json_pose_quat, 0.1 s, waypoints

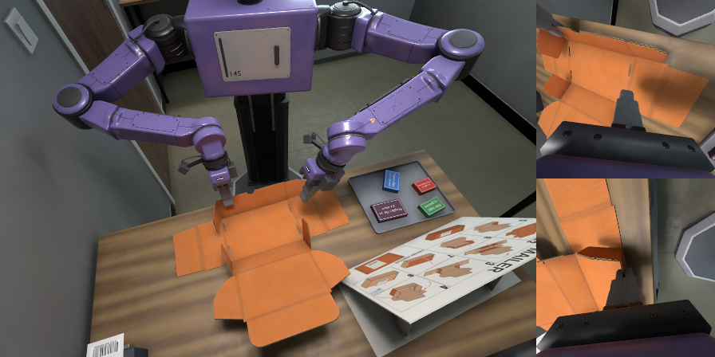R 431 -103 897, 36 10 -93, -90 -24 -37, 2. L 453 117 935, 13 -39 -91, -24 88 -41, 0. Base. Camera 839 37 1579, -57 -2 -82, 3 100 -5
{"right": {"position": [0.431, -0.103, 0.897], "rotation": [0.149, -0.780, 0.597, -0.115], "gripper": 0.002}, "left": {"position": [0.453, 0.117, 0.935], "rotation": [0.037, -0.134, 0.968, -0.208], "gripper": 0.000}, "base": [0.000, 0.000, 0.000]}

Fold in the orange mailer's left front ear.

{"right": {"position": [0.431, -0.104, 0.897], "rotation": [0.149, -0.780, 0.597, -0.114], "gripper": 0.000}, "left": {"position": [0.394, 0.107, 0.935], "rotation": [-0.047, -0.117, 0.968, -0.218]}, "base": [0.000, 0.000, 0.001]}
